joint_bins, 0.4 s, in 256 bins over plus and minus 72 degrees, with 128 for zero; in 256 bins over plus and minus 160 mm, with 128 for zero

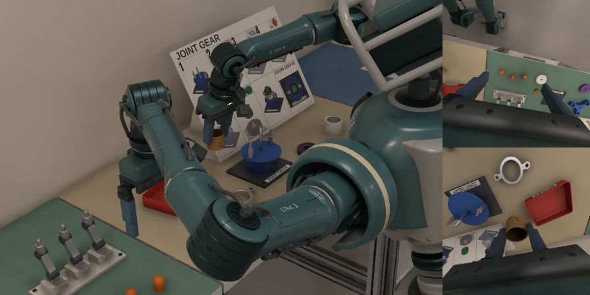R joints 107 14 -103 84 -87 79 -105, 526 -21 137, 25 -3 -97, 9 100 -1, 43. L joints 23 110 1 120 119 -102 29, 291 395 252, 0 0 -100, 0 100 0, 110. Torso joints 361. Base. Camera -476 1090 964, 58 -65 -50, -76 -65 -4

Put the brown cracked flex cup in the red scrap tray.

113 106 132 96 127 117 70 76 128 128 128 128 128 128 128 255 128 128 128 128
